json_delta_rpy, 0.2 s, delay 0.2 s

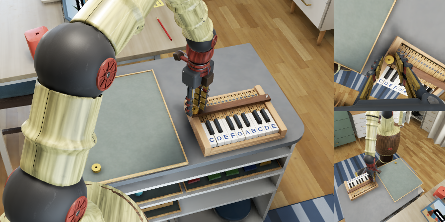R 581 -276 809, 0 0 -100, 75 -66 0, 38. Base. Camera -278 -196 1754, 66 1 -75, 2 -100 1

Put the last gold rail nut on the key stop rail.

{"arm": {"position": {"x": -14.6, "y": 20.8, "z": 17.7}, "rotation": {"roll": 0.0, "pitch": -0.1, "yaw": 9.7}}}
